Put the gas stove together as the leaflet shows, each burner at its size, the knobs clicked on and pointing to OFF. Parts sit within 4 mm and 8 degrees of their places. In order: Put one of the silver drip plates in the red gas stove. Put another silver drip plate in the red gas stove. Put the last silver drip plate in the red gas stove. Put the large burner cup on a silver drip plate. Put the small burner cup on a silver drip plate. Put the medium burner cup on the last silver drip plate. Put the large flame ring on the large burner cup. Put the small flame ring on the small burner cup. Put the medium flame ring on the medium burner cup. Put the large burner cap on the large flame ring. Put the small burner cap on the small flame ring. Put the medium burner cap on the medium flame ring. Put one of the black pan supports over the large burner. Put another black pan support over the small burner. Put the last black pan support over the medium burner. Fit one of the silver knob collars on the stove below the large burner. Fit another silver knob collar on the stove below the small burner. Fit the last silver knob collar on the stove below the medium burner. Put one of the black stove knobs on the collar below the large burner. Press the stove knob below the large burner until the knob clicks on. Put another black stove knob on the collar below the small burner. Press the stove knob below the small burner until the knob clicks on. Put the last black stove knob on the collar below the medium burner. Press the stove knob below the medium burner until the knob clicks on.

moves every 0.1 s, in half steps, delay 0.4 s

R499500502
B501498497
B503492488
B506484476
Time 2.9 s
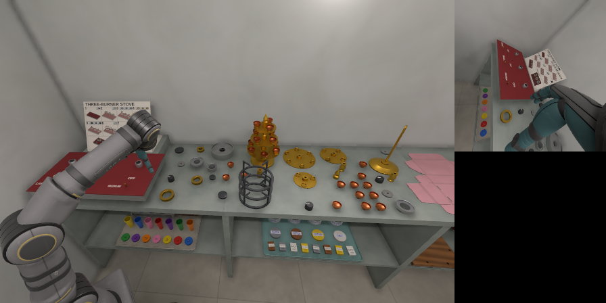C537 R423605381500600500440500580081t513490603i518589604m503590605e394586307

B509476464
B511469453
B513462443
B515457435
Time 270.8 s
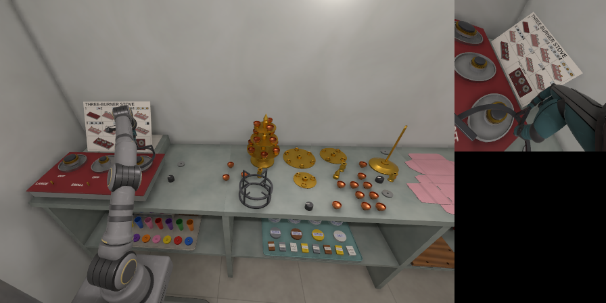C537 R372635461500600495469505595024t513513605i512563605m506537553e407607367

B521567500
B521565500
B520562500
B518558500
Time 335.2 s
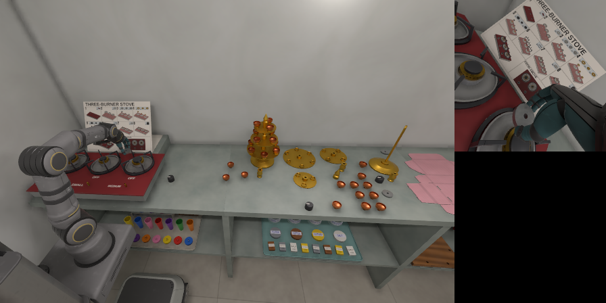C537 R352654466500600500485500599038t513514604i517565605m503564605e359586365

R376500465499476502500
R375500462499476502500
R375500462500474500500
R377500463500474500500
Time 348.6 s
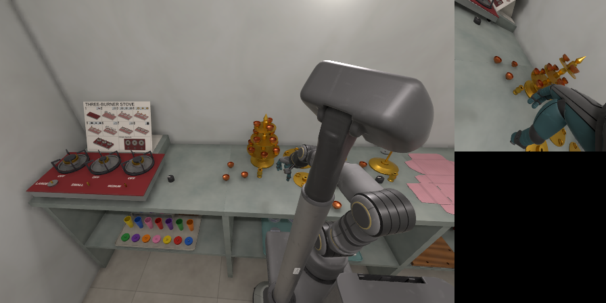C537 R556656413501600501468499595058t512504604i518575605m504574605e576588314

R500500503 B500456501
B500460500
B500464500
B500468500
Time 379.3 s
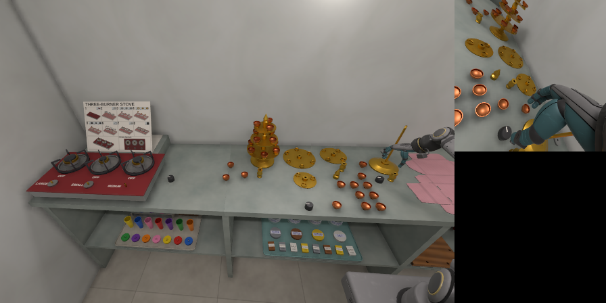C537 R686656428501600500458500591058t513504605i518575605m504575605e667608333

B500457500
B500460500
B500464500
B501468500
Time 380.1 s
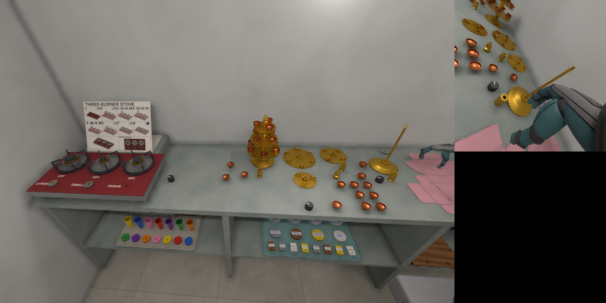C537 R725656425501600500458500591058t513504605i518575605m504575605e707608329

B500488500
B500492500
hold
B505497500
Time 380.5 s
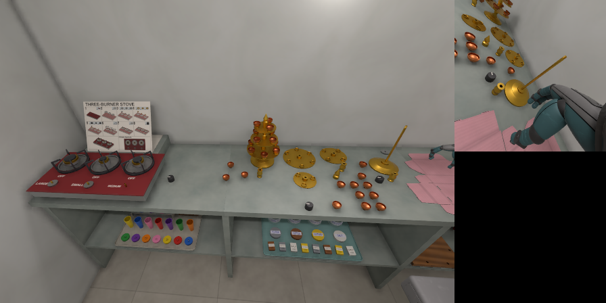C537 R735656424501600501458500591058t513504605i518575605m504575605e718608329

B516492500
B530485500
B541479500
B548476500
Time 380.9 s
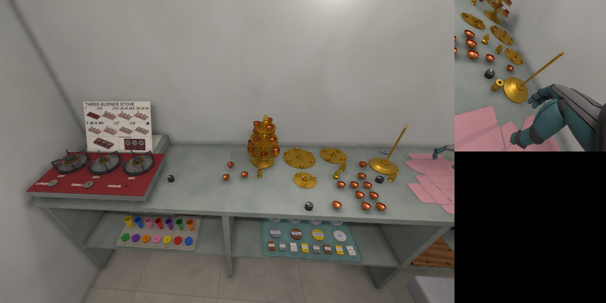C537 R738656424501600501458500591058t513504605i518575605m504575605e722608328

B550475500
B548477500
B540480500
B528486500
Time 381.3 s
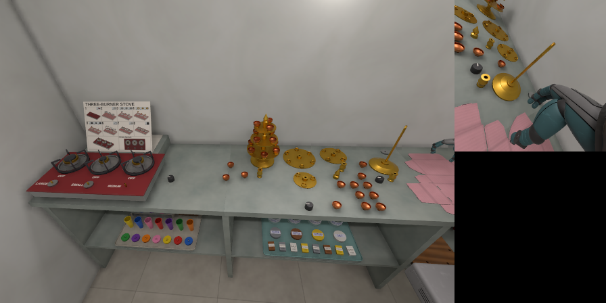C537 R746656437501600500458500591058t513504605i518575605m504575605e729608339

B514493500
hold
hold
hold
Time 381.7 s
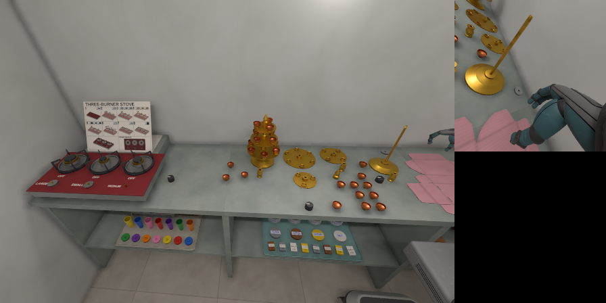C537 R757657456501600500458500591058t513504605i518575605m504575605e740608358

hold
hold
hold
hold
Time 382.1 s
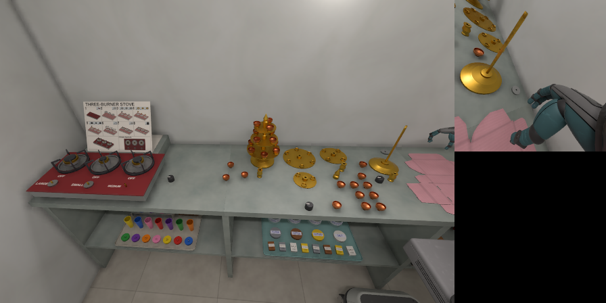C537 R758656457501600501458500591058t513504605i518575605m504575605e742608361

Rt500498500i499503500m500493498
Rt500493500i498508500m500475488
Rt500488499i496512499m501466473
Rt500488499i496511499m502470463
Rt500491499i497507499m502484469
Rm501495482
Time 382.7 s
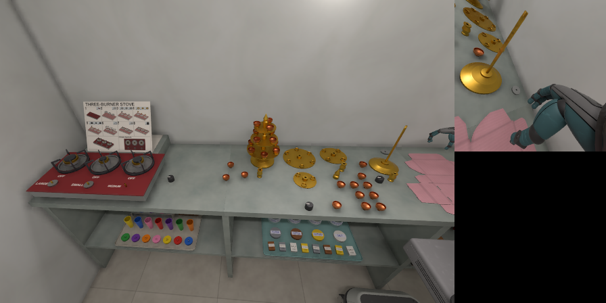C537 R758656457501600500458500591058t513503605i517576605m504571604e742608361

Rm500499493
hold
R499500502t500508501i500497501
R494504511500502500500t500509501i500491501
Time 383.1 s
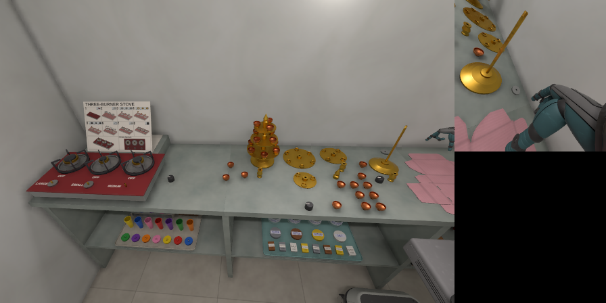C537 R758656457501600500458500591060t513490603i513589604m505537567e742608361

R487510523499506502500t500509501i500489501
R480516535498514506500t500506500i500494500
R473520545497522510500t500505500i500496500
R473522548495530514500t500506501i500495501m500500499
R475522546495536516500t500501500i500498500
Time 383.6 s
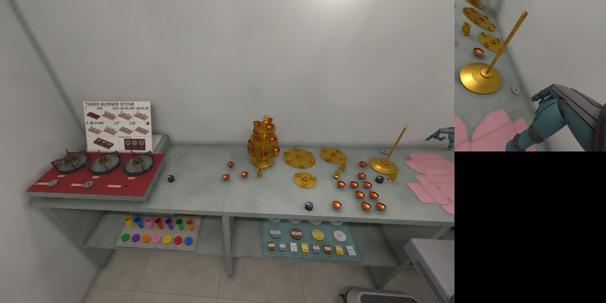C537 R758657457501600500458500591053t513495604i513585605m505536563e742609362

R476522544497540518500t500501500i500499500
R477522543499540517500t500499500
R477524543499540517500
R477526543499540517500m500500501
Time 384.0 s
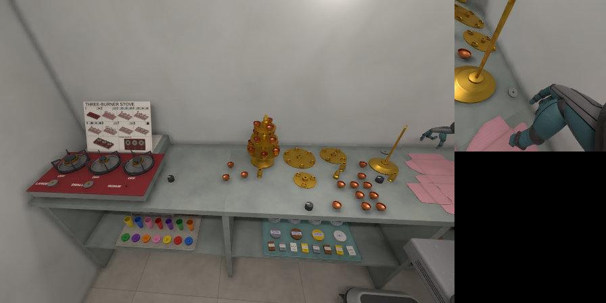C537 R754660464496600499469500595042t513502604i513577605m505536563e740613367

R478526541501540518500
R478528539502540517500
R478528539504540518500
R478530539504540518500
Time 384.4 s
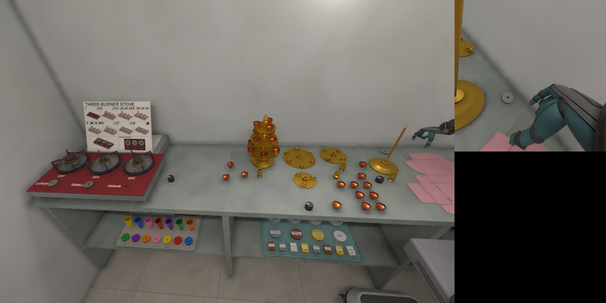C537 R749664472484599499493500600041t513503605i513576605m505536562e737617372

R479532537505540516500
R480534535506540515500
R480538533508540516500
R481540531509538517500
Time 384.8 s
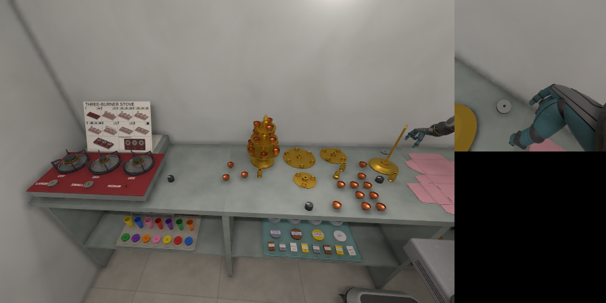C537 R744669480474596505518500598041t513502605i513576605m505536563e734621376

R482542527511538516500
R484544523510536513500
R487548520509534512500
R489550517507526508500
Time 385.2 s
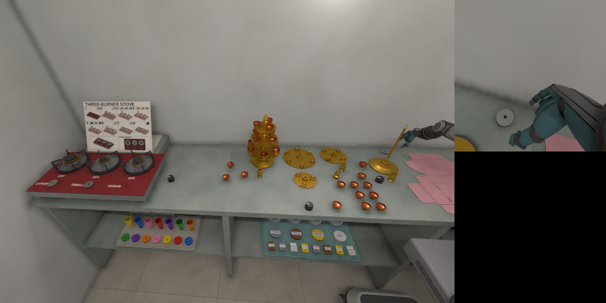C537 R740675487466593516542500591041t513502605i513576605m505536563e729623379

R491548511505518506500
R495538506
R499524502502504501500
R502512501
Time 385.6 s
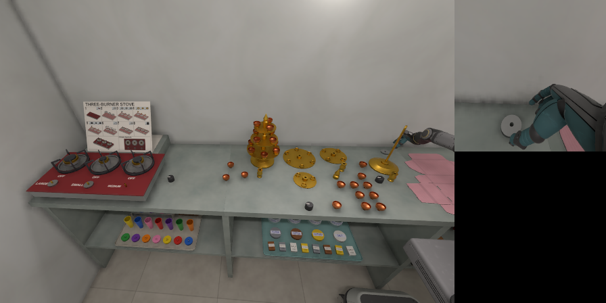C537 R737683492463588529562500579041t513502605i513576605m505536563e724626381

hold
hold
hold
R496506502
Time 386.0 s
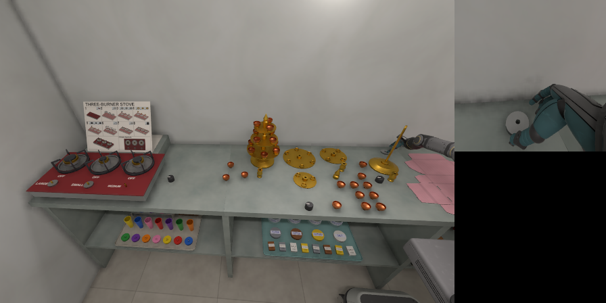C537 R736690493463587534568500574041t513502605i513576605m505536563e722629383

R492514507
R491524508
R491528508
R495526504
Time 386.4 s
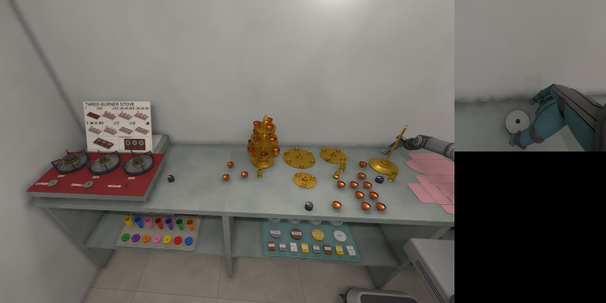C537 R736691493463587534568500573041t513502605i513576605m505536563e722630383

R496518502
R500510500
hold
hold
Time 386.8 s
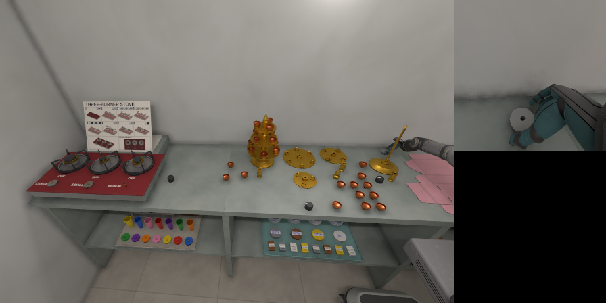C537 R734695495463587534568500573041t513502605i513576605m505536563e721633384

Rt499501499
Rt499500500i500498500
Rt499507500i500491500m500500498
Rt500515500i501484499m500500497
R500502500t500518500i501482499
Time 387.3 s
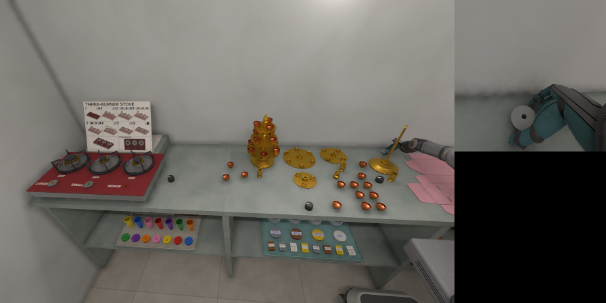C537 R734697495463587534568500574042t513502604i513576605m505536563e721635384

R500494500t500518498i501484498m500500497
R500478500t499518498i500487498m500500497
R500448500500498500500i501486497
R501420498500496500500t500517497i501484497m500500497
R503396500500492500500
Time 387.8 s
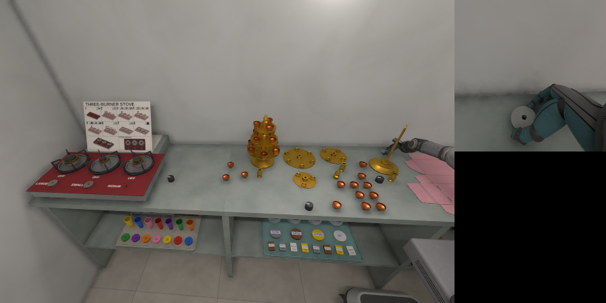C537 R734697495463587534568500574028t515509605i514563605m505537560e721635384

R502382501500486500500m500500497
R503374500500482500500t501511498i502489498
R502374497500480500500t500507499i500495499m500500498
R501380488500480500500t500505500i500497500m500501498
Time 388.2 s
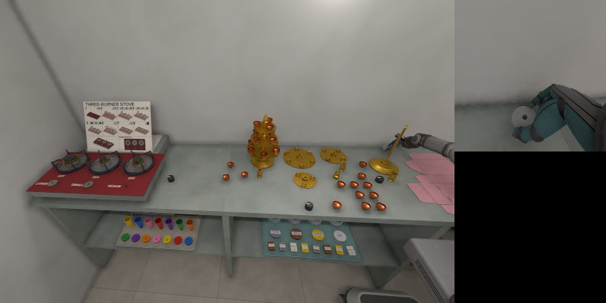C537 R734687495463587533567500575026t513511605i513564605m505537557e721631383

R499404484500482500500t499498502i499503502m500500508
R500444487t499499502i499502503
Rt499500502i499502502
Rt500503501i500498501
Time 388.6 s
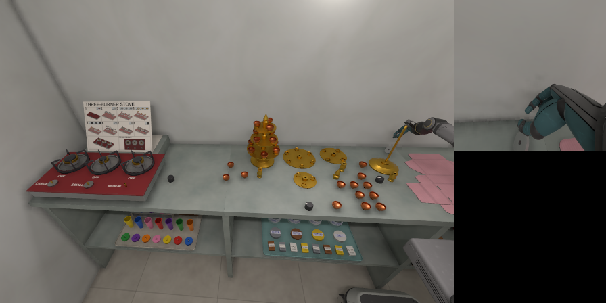C537 R734663494459587528557500582005t514526603i514550603m505537554e724627381

Rt500506500i501494500
Rt500506500
Rt500506500i501494500
Rt500505500i501494500
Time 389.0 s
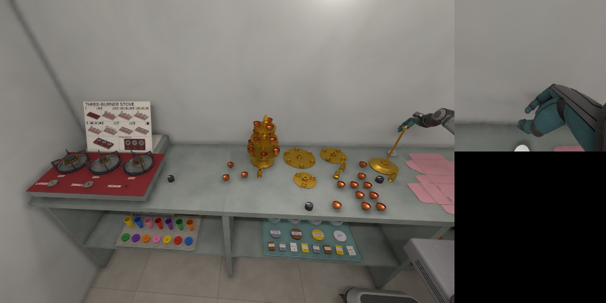C537 R734656493458587526553500585007t513525605i513553606m505536562e725626381

Rt500506499i501493498
Rt500502500i500499500m500500501
Rt499490502i499513502m500501511
Rt500477502i499528502m499514531
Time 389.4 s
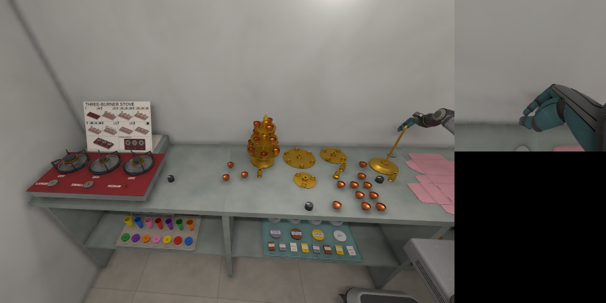C537 R734656493458587526553500585000t513532605i514546606m505537562e725626381

Rt500463500i502540499m498534540
Rt501470499i503531498m499546531
Rt500475496i504521496m500539514
Rt500486497m500522503
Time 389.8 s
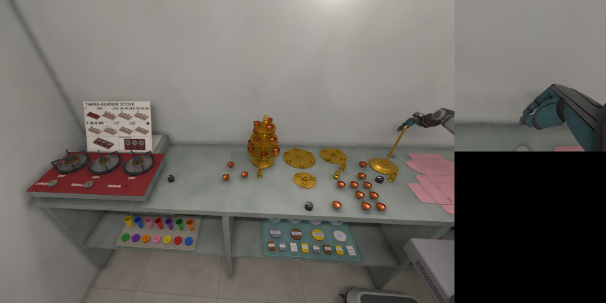C537 R734656493458587526553500585001t513530606i514550607m505536568e725626381

Rm500512500
Rm500507500
Rt500501500i500501500m500501500
R501496498t500506501i500496500m500492500
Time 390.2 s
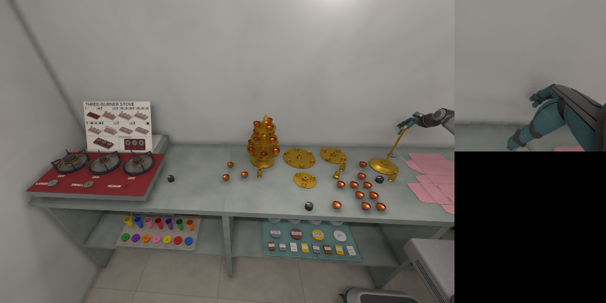C537 R734656493458587526553500585075t513495605i517585605m504581605e725626381

R505492496t500509501i500491500m500488500
R508500493498496496500m500490500
R513518490496492492500t500506500i500497499m500495500
R514538488494486485500i500501500m499500500
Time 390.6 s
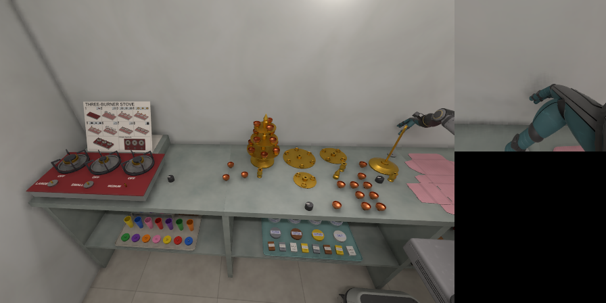C537 R734656493458587526553500585081t513491604i517585605m504588605e725626381

R517550488491480478500t500506501i500497500m500498500
R516558489490476474500t500502500i500499500m500499500
R512562491489472471500t500506500i500495500m500498500
R508564493490472470500t500511500i500493500m500496500
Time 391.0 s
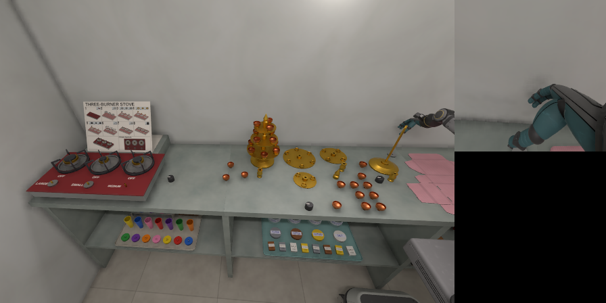C537 R735657491460588524551500586064t513500604i517577605m504577605e726625380

R505566494492472468500t500499500i500501500m500501500
R502566497493472470500m500501500
R502566497494472468500
R500560497496474472500
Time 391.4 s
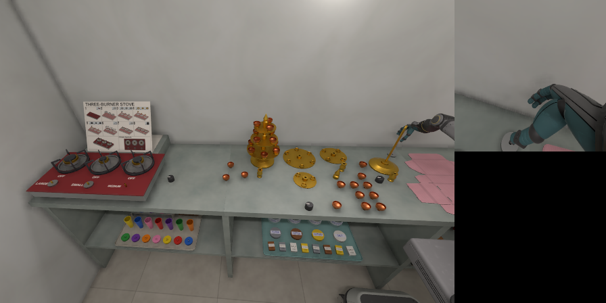C537 R738668489472595513537498593058t513505605i517575605m503576605e727628381

R500556497497478475500
R498550499499484482500
R500544500500490487500
R500532500
